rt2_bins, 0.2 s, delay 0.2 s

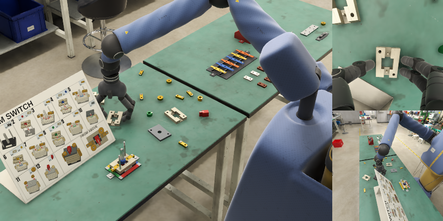R 838 46 22, 0 0 -100, -77 -64 0, 60, tips 0 -42 168, 15 41 169, -15 41 169. Base. Camera -404 939 1236, 57 -54 -62, -69 -72 0

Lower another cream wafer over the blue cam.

0 128 128 124 128 128 128 154 128 128 128 128 128 128 128 128 128 128 128 128
